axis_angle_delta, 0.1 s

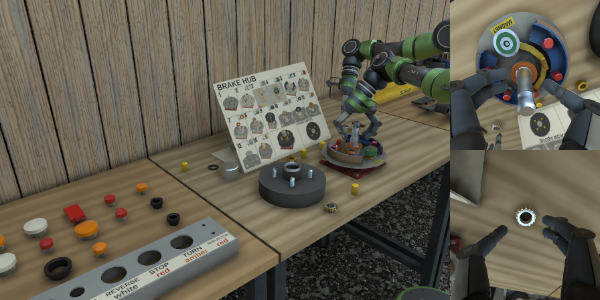R 541 -256 66, 0 0 -100, 12 -99 0, 57, tips 0 -38 145, 12 36 147, -12 36 146. L 427 15 94, 1 4 -100, 77 64 4, 52, tips 0 35 132, 12 -34 133, -12 -34 133. Base. Camera 118 1201 618, 51 -75 -43, -84 -55 -5

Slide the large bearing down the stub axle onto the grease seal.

right position: 0.1 0.0 -1.8; rotation: 0.01 0.01 -1.00 6.5; gripper: 5.8; thumb: 0.0 0.0 0.0; index: 0.0 0.1 -0.1; middle: 0.0 0.0 0.0
left position: -0.7 2.3 5.9; rotation: 0.68 0.73 0.08 0.1; gripper: 5.2; thumb: 0.0 0.0 0.0; index: 0.0 0.0 0.0; middle: 0.0 0.0 0.0
base: 0.0 0.0 0.0
